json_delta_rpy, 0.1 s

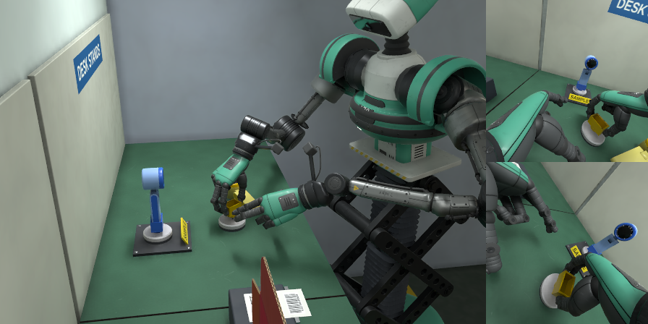R 524 -17 60, -1 -1 -100, 94 35 -1, 41, tips 15 19 124, 24 75 125, 6 76 125, -10 43 56, -22 42 51. L 499 90 98, 18 -76 -63, -98 -19 -5, 96, tips 15 11 123, 23 -105 124, 7 -105 125, -10 -40 66, -21 -39 59. Base. Camera 916 1002 666, -35 -85 -40, -92 39 -1

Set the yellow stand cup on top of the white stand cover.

{"right": {"grip": 0.28}}
